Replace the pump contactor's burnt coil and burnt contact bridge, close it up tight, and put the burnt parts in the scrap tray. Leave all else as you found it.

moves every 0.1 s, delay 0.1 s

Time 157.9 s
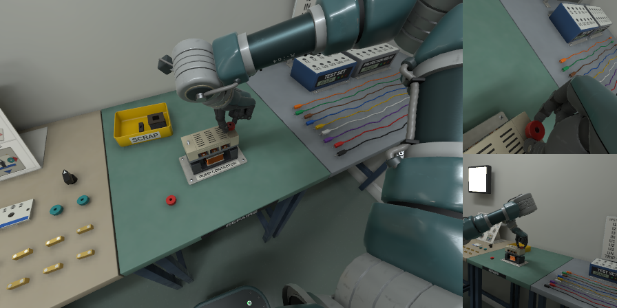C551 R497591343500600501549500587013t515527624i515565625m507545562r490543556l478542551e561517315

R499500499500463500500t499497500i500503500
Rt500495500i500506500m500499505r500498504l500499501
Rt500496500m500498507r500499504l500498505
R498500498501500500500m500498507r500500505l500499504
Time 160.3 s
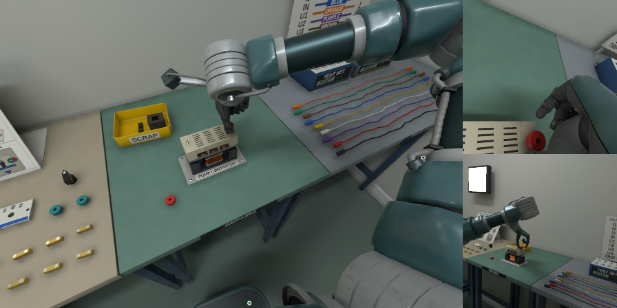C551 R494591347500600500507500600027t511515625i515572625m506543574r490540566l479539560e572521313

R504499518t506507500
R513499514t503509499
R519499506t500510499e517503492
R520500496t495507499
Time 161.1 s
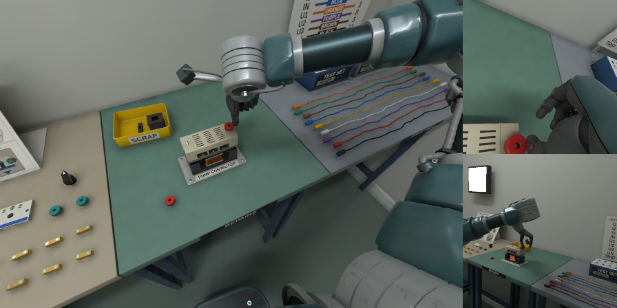C552 R500591347500600501507499600012t512530623i515572625m506543574r490540566l479539560e579522309

R481500492t500489502
R480500502t504491502
R485500511t508496501
R493500517t509502500
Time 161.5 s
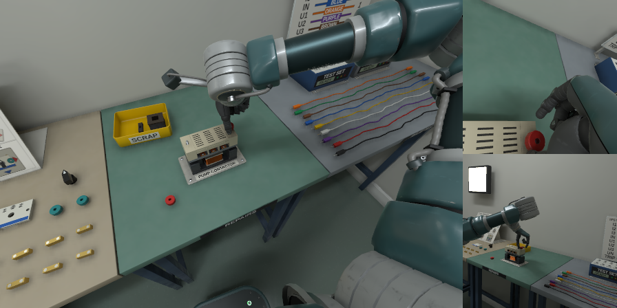C551 R494591347500600500507500600029t511514625i515572625m506543574r490540566l479539560e573521313

R503500518t507506500
R513499514t503509499
R518499505t500510499e517503492
R520500496t495509499e519502490
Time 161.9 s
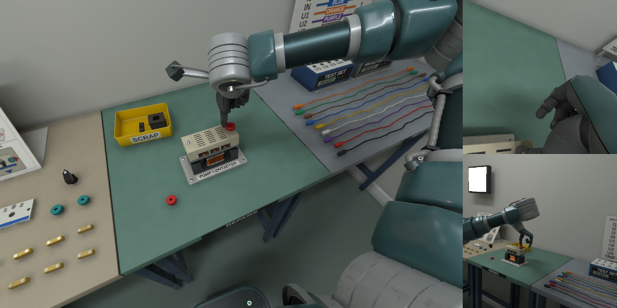C552 R496591353500600500507500600024t524519625i515572625m506543574r490540566l479539560e575522312

R516500487t491504500
R508501480t489497501
R497501479t491492501
R486501483t495489501
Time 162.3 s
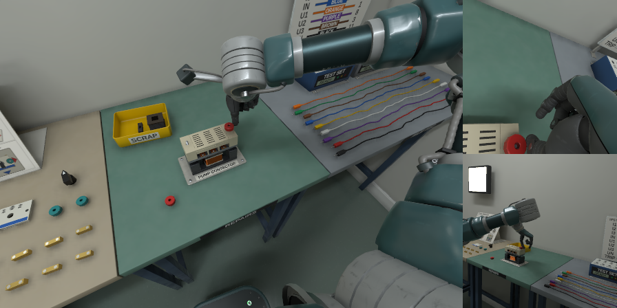C552 R500591347500600501507499600013t512530623i515572625m506543574r490540566l479539560e579522309

R484501488t499490501
R490501490t503493501
R496500493t505497501
R500500495t504501500
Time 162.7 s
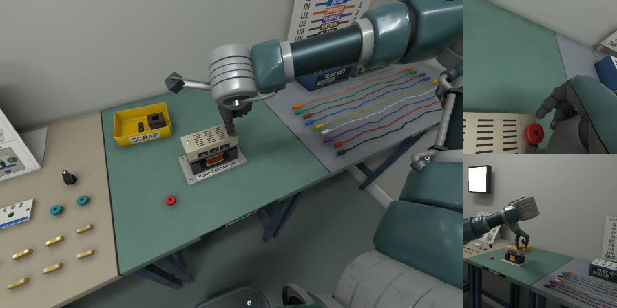C551 R497591343500600501507499600023t512519624i515572625m506543574r490540566l479539560e576521311

Rt503503500
hold
hold
R492499508500499500500
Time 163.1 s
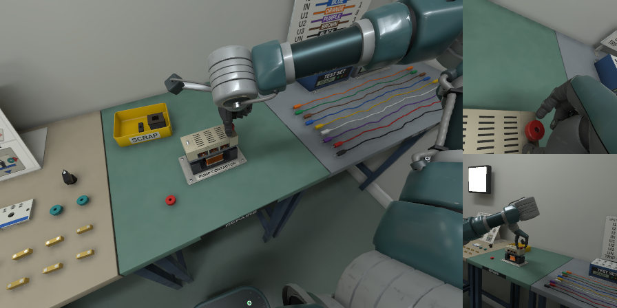C551 R497591343500600501507499600021t515522624i515572625m506543574r490540566l479539560e576521311

R487498516
R490499520
R498499519
R509499515t499506499e508502497
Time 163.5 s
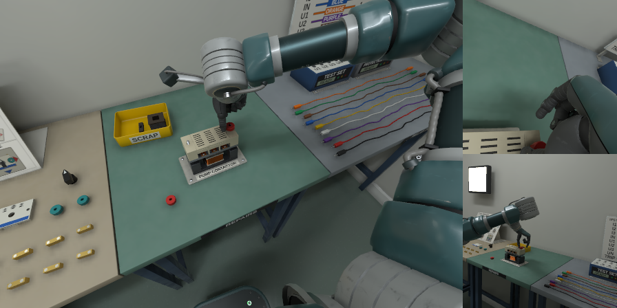C551 R493591350500600500506500600025t517517625i515572625m506543574r490540566l479539560e573521313

R516500509t498507499
R519500500t495506499
R518500490t493502500
R511500482t493498500
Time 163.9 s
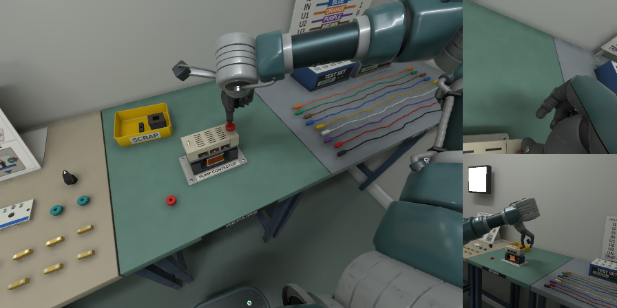C552 R499591352500600500507500600015t518528623i515572625m506543574r490540566l479539560e577522311

R502501479t495495501
R491500482t498494501
R483500488t501494501
R480500498t502495500
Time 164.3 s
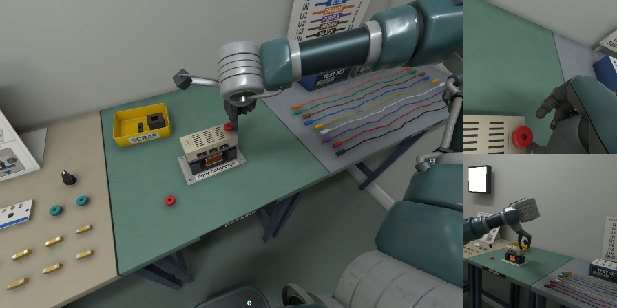C551 R498591345500600501506499600020t508522624i515572625m506543574r490540566l479539560e577522311

R482500507t506497500
R489499515t507501500
R498499518t507506500e498500501
R508499516t504508500
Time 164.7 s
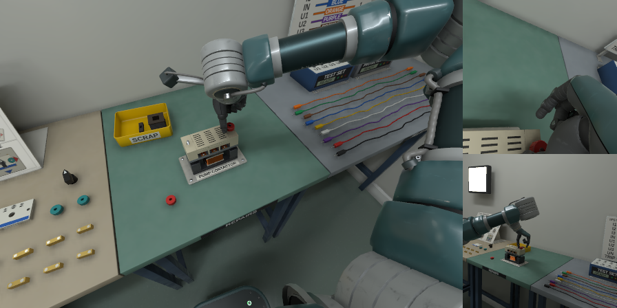C551 R493592350500600500506500600028t516514625i515572625m506543574r490540566l479539560e572521313

R516499510t501509500
R520500501t498509500
R519500492t493505500
R512501483t491500500
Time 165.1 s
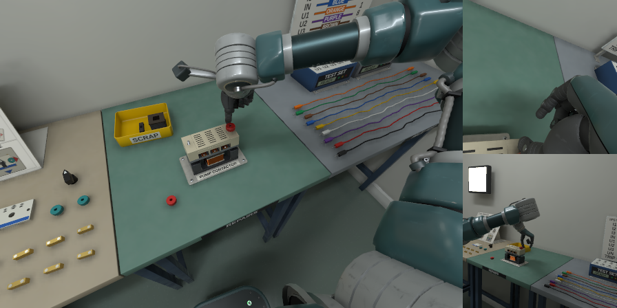C552 R499591352500600500507500600014t522528624i515572625m506543574r490540566l479539560e577522311

R502501478t492495500
R491501477t495491501
R484500480t499489501
R486500487t502489502
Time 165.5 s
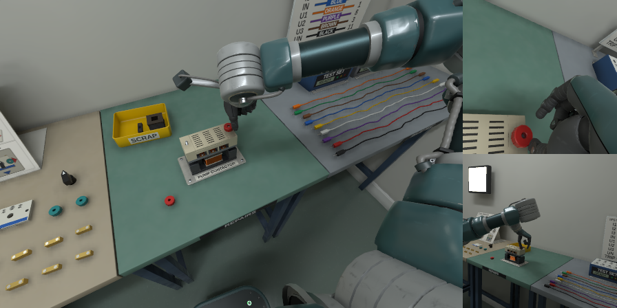C551 R498592344500600501506499600018t510525624i515572625m506543574r490540566l479539560e577522310

Rt504494501
Rt503499500
Rt502502500
hold
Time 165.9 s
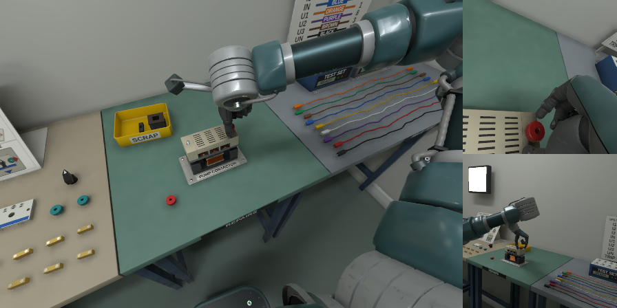C551 R497592343500600500506500600022t514520624i515572625m506543574r490540566l479539560e576521311

hold
R499498499500499500500t500505500i499496500
R499498499t500505500
R499499499501499500500t500505500i500496500
Rt500505500i500496500
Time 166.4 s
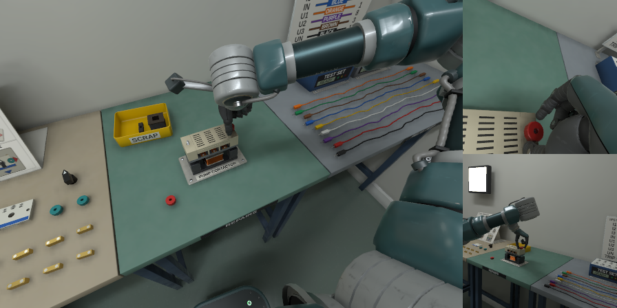C551 R497591343500600500505500600016t515525625i515569625m506543574r490540566l479539560e576521311

Rt500500499i500496500
Ri500496500
R500500499t500499500i500495500
Ri500495500
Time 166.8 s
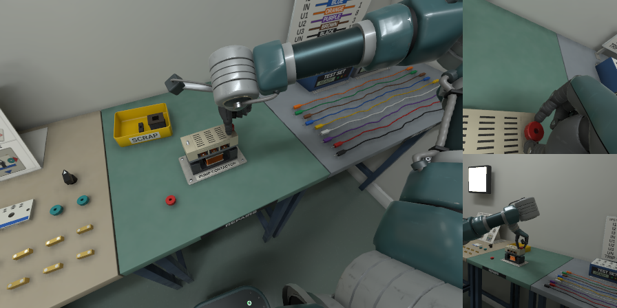C551 R497591343500600501505499600014t515525624i515565625m506543574r490540566l479539560e576521311

Ri500497500
R499500498t501509498i501492497m500501499r500500499l500500499
Rt502517495i503484494m500500497r500500497l500500497
Rt502520494i503481493m500500497
Ri503481493m500500497r500500497l501500497
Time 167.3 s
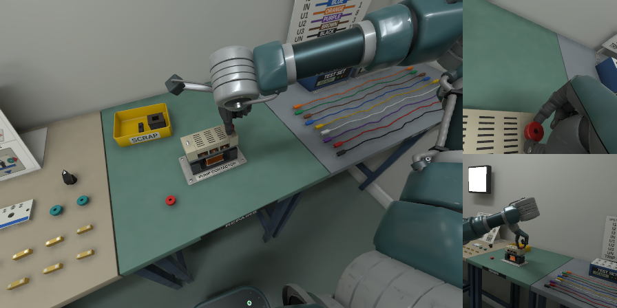C552 R497592343500600501505499600011t515527624i515562625m506544573r490540565l479539558e576521311

Rt501520494i503480492m500500497r500500497
Rm500500497r500500497l501501498
Rm500500497r500500497l500500498
hold
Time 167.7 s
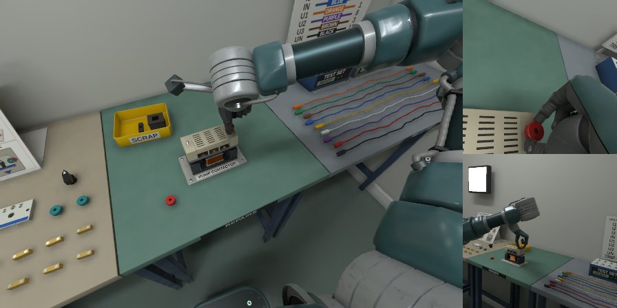C552 R497592343500600501505499600010t515527624i515562625m506544569r490540561l479539555e576521311

Rm500500497r500501497l500500498
hold
R499499498500502500500m500500497l500501498
R499499499500514500500e486493504
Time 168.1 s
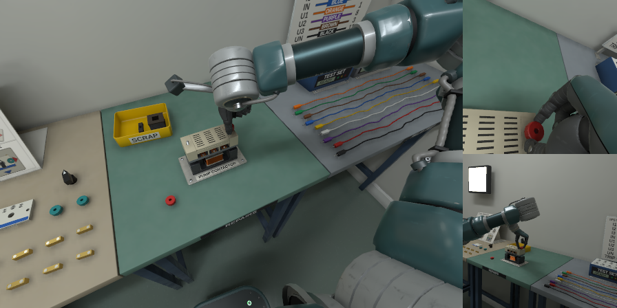C552 R497592343500600501505499600010t515527624i515562625m506544565r491541557l479540552e576521311

R499499499500528500500m500501498r499501499l500501499
R499499498500535500500t503521493i504479492l500501499
R500499498500537500500t505521494r499501499
R500499498500537500500t507521494r500502499l500501500e468495509
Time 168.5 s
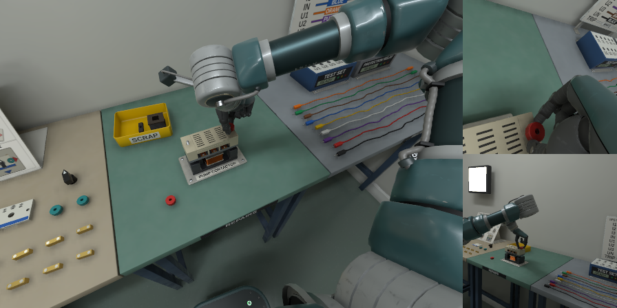C552 R497592343499600501537499593010t511528624i515561625m506545563r490541557l478541551e567518314

R499499498500537500500
R499499498500537500500
R499499498499537500500t509521494
R499499498499537500500
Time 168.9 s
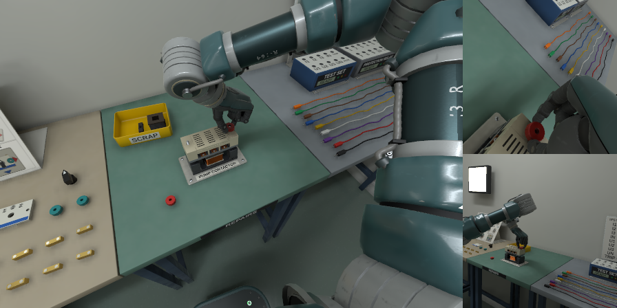C552 R497592343499600501584500555009t510529624i518561625m506545563r490543556l478542551e552518318

R499499498500537500500e481501504
R499499498500537500500t510520494e480494500
R499499498500535500500
R499499498500527500500t512520493i501480492e490500501
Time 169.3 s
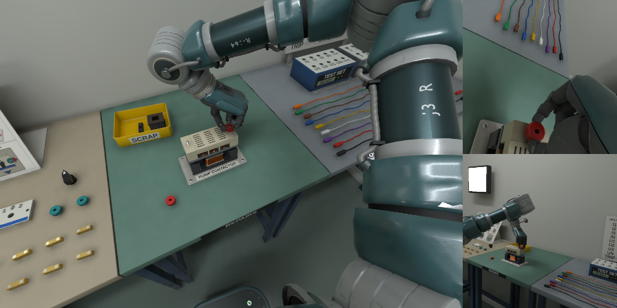C552 R497592342500600501599500511009t510529624i518561625m506545563r490543556l478542551e546517318

R499499498500519500500
R499499498500514501500
R499499499500496500500
R499499499t513521493i503481493
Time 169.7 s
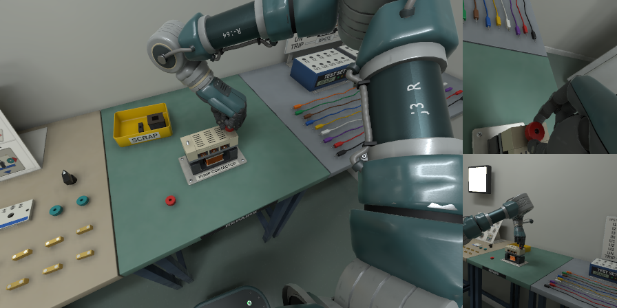C552 R497592342500600501598500480009t511529623i515561625m506545563r490543556l478542551e543517319

hold
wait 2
Rt507513497i502488496
R499498499t501502500i500498500
Rt500499500i500501500
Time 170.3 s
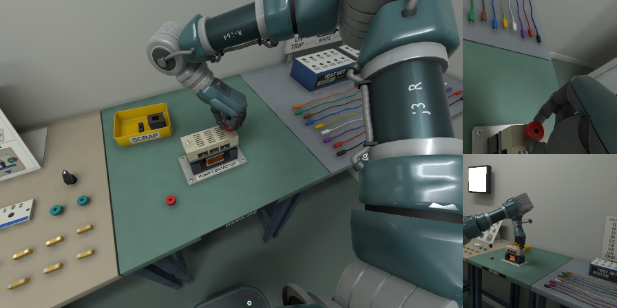C552 R497592342501600501599499488010t513528624i515562625m506545563r490543556l478542551e544517319

R499497499500500500500t500499500i500501500
R499489498t501498499i500501499
R499480497500498500500t501498500i500502500
R495477493500494500500t501493500i500508500m500499503r500498502l500499502
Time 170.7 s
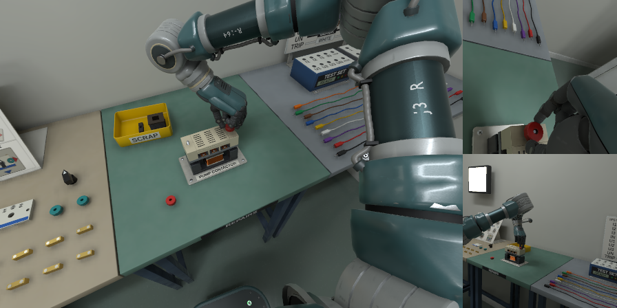C552 R497590342501600501599500488013t513526624i515564625m506545563r490543556l478542551e544516318

R489480487500489500500t501493500i500510500m500500504r500499504l501498503e493481490
R479491477500483500500t501494501m500500506r500497504l501498505e483478488
R470501469500476500500m500500506r500499505l500500504e478485491
R467507465500471500500m500500506r500500504l500500502
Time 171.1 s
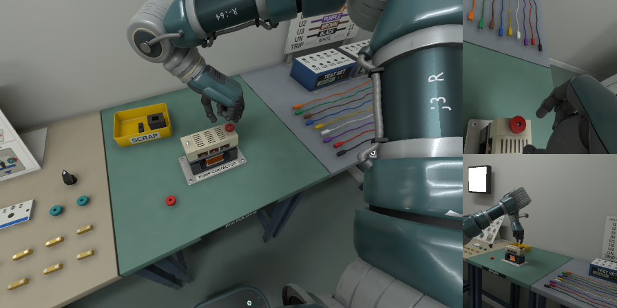C552 R491583336500600501600500508026t514519624i515574625m506544568r490540560l479540555e539508314

R467508466500468500500m500499505r500500504l500500502
R469508467500467500500r500500502
R470509468500467500500m500500501r500500502l500500502
R471513469500467500500r500500502e479499497
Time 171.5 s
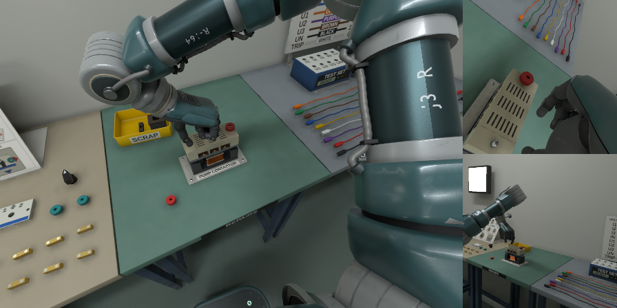C551 R478586322500600501585499552026t514518625i515574625m506543574r490540564l478540558e530506312

R472518470500467500500e479507502
R473525472500468500500e479514506
R475532474499468500500l501499501e478517507
R477538477499470501500e477518506
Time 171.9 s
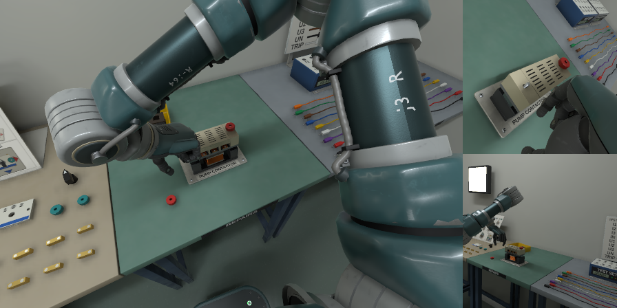C551 R468593311500600501556499583026t514518625i515575625m506544574r490540566l478540559e523509313

R480539479500475501500
R487534486500484501500
R494525492500491500500
R499514497
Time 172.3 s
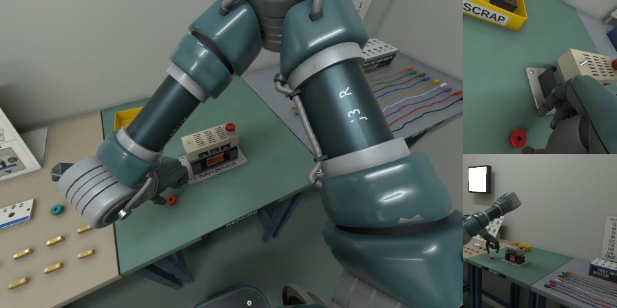C551 R460610303500600500522500598026t514518625i515575625m506544574r490540566l479539560e512518315

hold
hold
hold
R499506499t501503499i500499500
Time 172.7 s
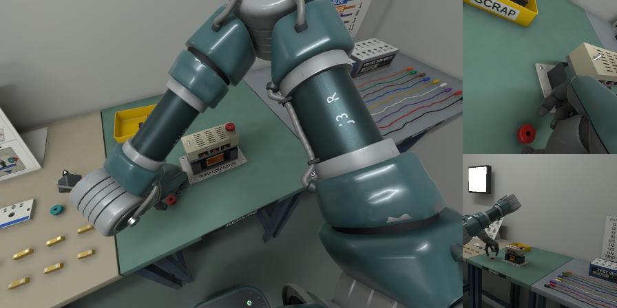C551 R460613302500600500520500598026t514518625i515575625m506544574r490540566l479539560e511519316

R499513498t501510498i500492499m500500499r500500498l500500499
R499515498t501503500i500499500m500500501r500500499l500500499
R499511499t501509499i501492499m500500499r500500498l500500499e499514506
R500506499t500496501i500503501m500500501r500500501l500500501
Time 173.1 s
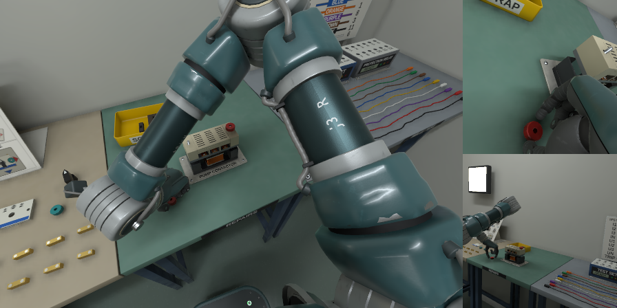C551 R459618302500600500520500598018t515524624i516571625m506543574r490540565l479539559e510521316

Ri499503501
hold
hold
Rt500504500i500496500
R500500500t500506500i500494500
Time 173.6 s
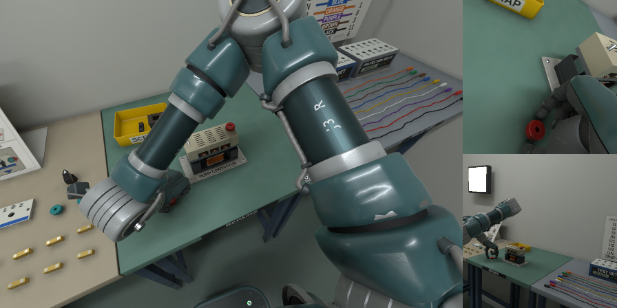C551 R460618302500600500520500598022t515521624i515573626m506543574r490540566l479539560e510524317

Rt500506500i500494500
Rt500505500i500494500
R499499499t499504500i500494500
Rt499504500i500494500
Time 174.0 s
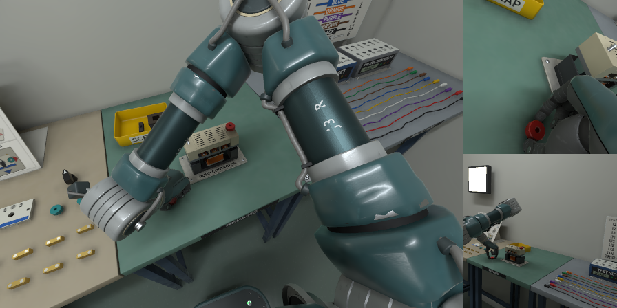C551 R460618302500600500520500598013t516527624i515566626m506543574r490540566l479539560e510524317

Rt500503499i500496499
R500500499t501508498i501491497m500500498r500500498l500500498
Rt502514496i502487495m500500497r500500497l501500497
Rt502515495i502486495m500500497r500500497
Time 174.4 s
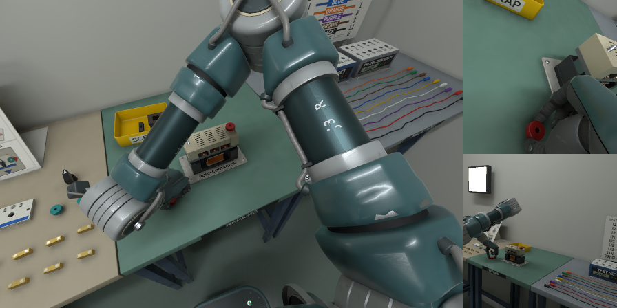C551 R460618302500600500520500598010t515528625i515563626m506544573r490540565l478539559e510524317

R500498499t502516496i502486496m500500497r500500497l501501497
R500491499500499500500m500500497r500500497
R500482500500497500500t502515496m500500497r500500497l500500498
R502471504500487500500m500500497r500500497l500500498
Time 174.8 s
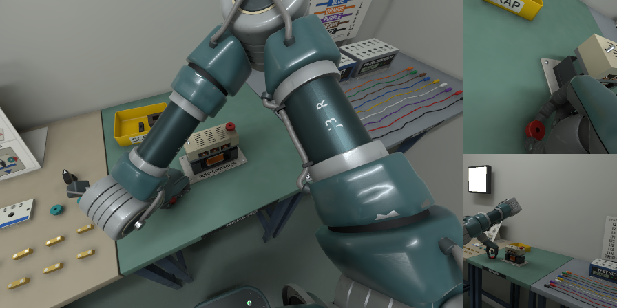C551 R460617302499600500520500598009t515529624i515563626m506544570r490540562l479540555e511523317

R505464510500477500500
R508465516500470500500m500500497r500501497l500501498
R509470520500468500500
R509474521500467500500m500500497l500501498e566492497
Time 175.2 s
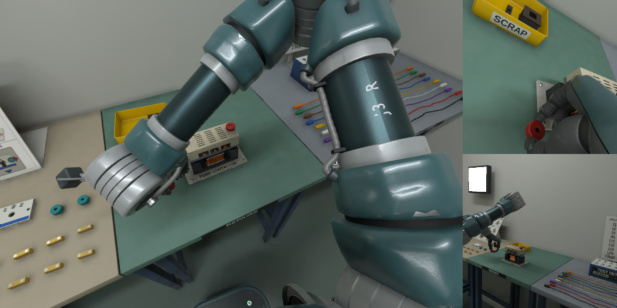C551 R462604307500600500491500600009t515529624i515563626m507544567r490540558l479540553e527514317

R508475521501466500500r499501499e565497494
R508476520501466500500e563503492
R509476520500467500500m500501499r499501499l500501499e559507490
R510476522500467499500e552509489
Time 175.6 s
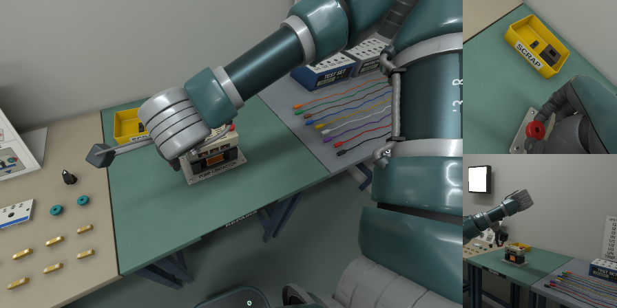C551 R465593316500600500446499584009t515529624i515563626m507544564r490542557l478541551e554512315

R510477523500468499500e543512490
R509482522501474500500e531513493
R507490519501480501500e521514497
R504503511500487500500
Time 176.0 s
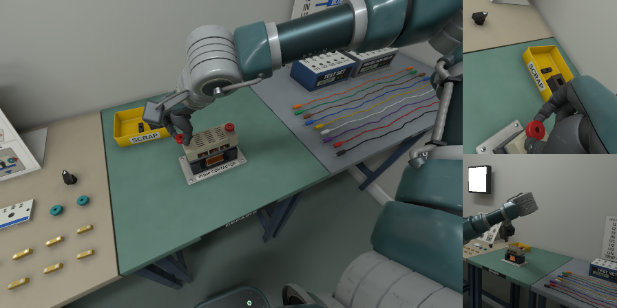C551 R469583327500600501414499550010t515529624i515563626m507545563r490542556l478542551e573518311

R502513505500492500500
R500512500
R500505499
hold
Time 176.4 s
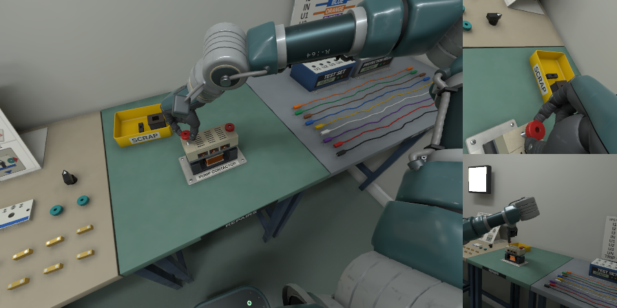C552 R470587330499600501409499541010t515529624i515563626m507545563r490542556l478542551e574521312

hold
R499500498
R499502498
R499503498
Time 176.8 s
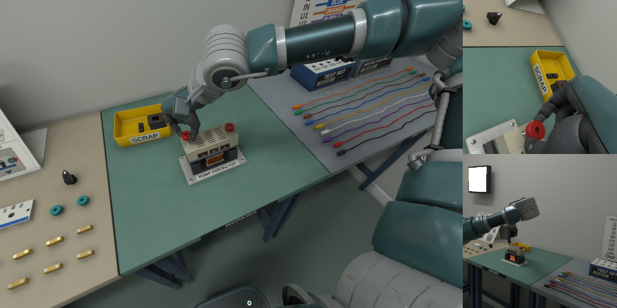C551 R471587330499600501409499542010t515529624i515563626m507545563r490542556l478542551e574521312

R499504498
R499505498
R499505498
R499505499
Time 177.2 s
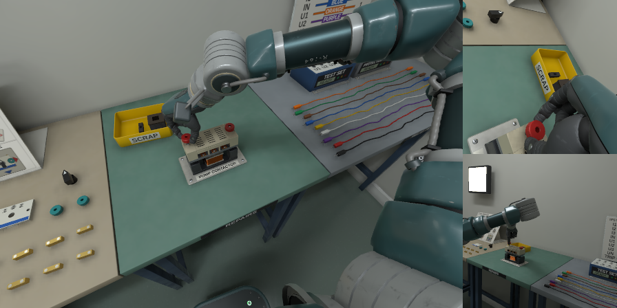C551 R471589330500600501409499542010t515529624i515563626m507545563r490542556l478542551e574522312

R499505499
R499504499
R499503499
R499501499
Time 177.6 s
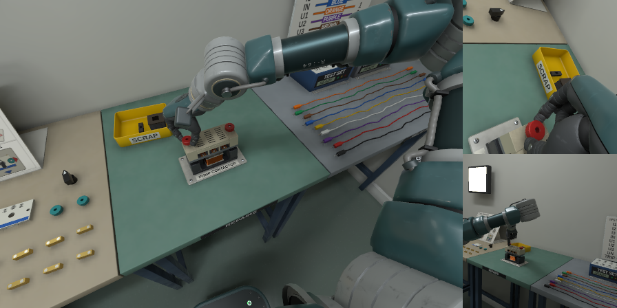C551 R470591330499600501409499541010t515529624i515563626m507545563r490542556l478542551e573523313

hold
R499500499
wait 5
R500500499500515500500t503517495i503484495r500501500e497500501
R499500500500531500500t502519494i503482494
R499500500501541499500
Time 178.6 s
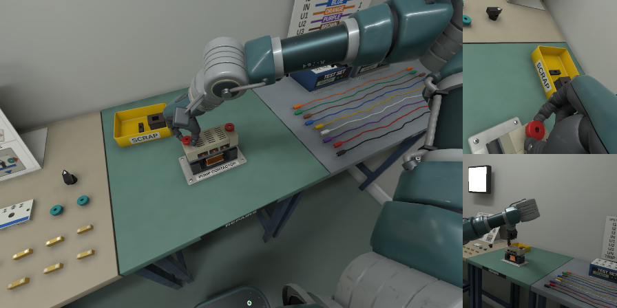C551 R470591330500600500412499548010t516529624i515563626m507545563r490542556l478542551e573523313

R499500500500547499500
R499500500500551500500
R500500499501552501500
R500500499501553500500e447485504
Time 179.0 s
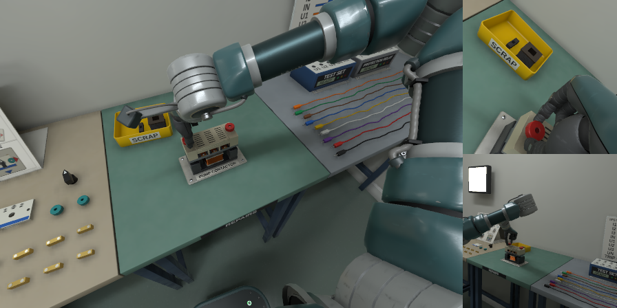C551 R470591330500600500468500595010t515529624i515562626m507545563r490543556l478542551e555515316

R500501499500553500500
R500500499500553500500
R500500499499553500500e455499500
R500500498499543499500
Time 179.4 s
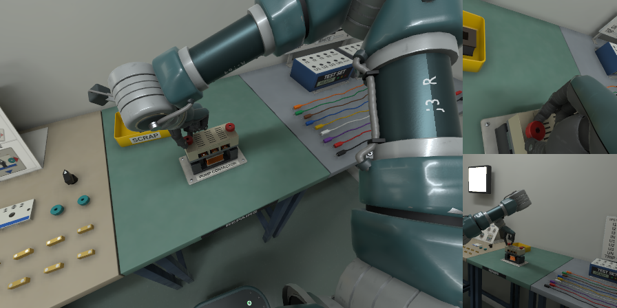C551 R471591330499600501542500591010t514529624i515562626m507545563r490543556l478542551e535512317

R500498498500523499500t505520494
R500497498
hold
hold
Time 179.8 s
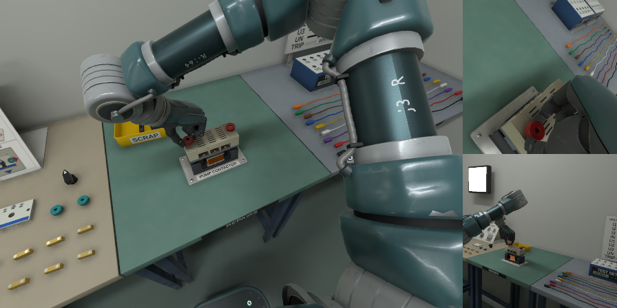C552 R471591330500600501567499574010t516529624i515562626m507545563r490543556l478542551e531512316

hold
R499499498
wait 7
R499499499500498500500t502515496i502486496
R499498500500492500500t501505499i501495499
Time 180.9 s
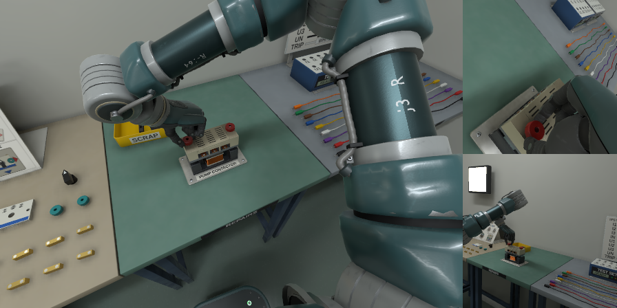C552 R471591329500600501567499574010t516529624i515563626m507545563r490543556l478542551e531512316

R499498500500472500500t500499500i500501500
R500500500500452500500t500499500
R500501499500441500500t500499500i500501500e553505500
R500501499500443500500t499498500i500502500
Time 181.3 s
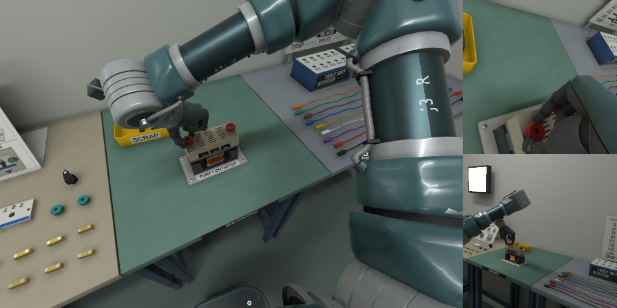C551 R471591330500600500513500599014t517526625i515564626m507545563r490543556l478542551e545513317

R500500498500464500500t498496499i500506499m500500502r500499501l500499501
R499501499500486500500t498493499i500507499m500501504r500498504
R497501498t499496500m500500506l501498505
Rt500499500m499500506r500499507l501499504
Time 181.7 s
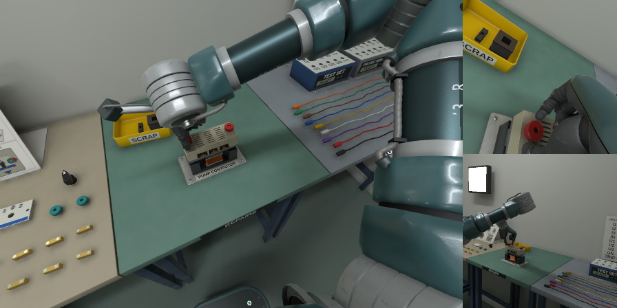C551 R470591330500600501481499598023t515520624i515571625m507545567r490541559l478540553e554515316

Rm499499505l501499506
Rt500501500m500499504r500500504
R501500499t500501500m500499503r500500502l501499503
Rl500500502
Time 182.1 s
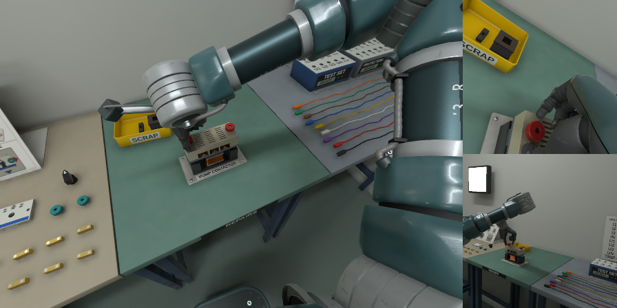C551 R471591330500600500481499598022t515521624i515572625m506544573r490540565l479539558e554515316

R500500499m500500501r500500501l500500501
Rm500500501
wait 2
R491498505
R483497511500499500500
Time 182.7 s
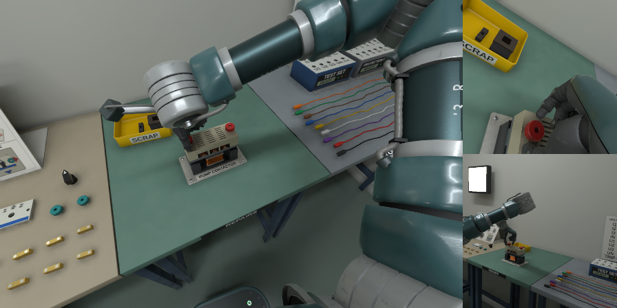C551 R471591330500600500481500598021t515522624i515572625m506543574r490540566l479539560e553516317

R484498516
R492499518
R503499518t500507499
R512500514t498508499e514501498
